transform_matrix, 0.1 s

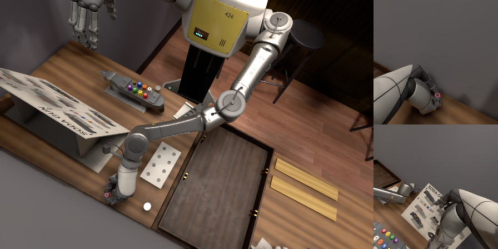R 514 -258 374, 0 0 -100, 100 0 0, 104, tips 9 -10 133, 25 112 135, 7 113 135, -11 113 131. L 871 -109 21, 38 -47 -80, -77 -64 0, 1, tips 17 -39 133, 17 -65 135, 7 -47 77, -11 -44 68. Base. Camera 882 40 766, -46 1 -89, -34 92 19
right matrix: 0.000 1.000 -0.003 0.514 1.000 0.000 0.001 -0.258 0.001 -0.003 -1.000 0.374; gripper: 0.104; thumb: 0.009 -0.010 0.133; index: 0.025 0.112 0.135; middle: 0.007 0.113 0.135; ring: -0.011 0.113 0.131
left matrix: 0.508 -0.772 0.382 0.871 -0.615 -0.636 -0.466 -0.109 0.603 0.002 -0.798 0.021; gripper: 0.001; thumb: 0.017 -0.039 0.133; index: 0.017 -0.065 0.135; middle: 0.007 -0.047 0.077; ring: -0.011 -0.044 0.068
base: 0.000 0.000 0.000

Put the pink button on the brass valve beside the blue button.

right matrix: 0.000 1.000 -0.004 0.514 1.000 0.000 0.002 -0.258 0.002 -0.004 -1.000 0.374
left matrix: 0.508 -0.772 0.382 0.871 -0.615 -0.636 -0.466 -0.109 0.603 0.002 -0.798 0.022; gripper: 0.000; thumb: 0.020 -0.069 0.119; index: 0.023 -0.035 0.120; middle: 0.007 -0.047 0.074; ring: -0.011 -0.044 0.065
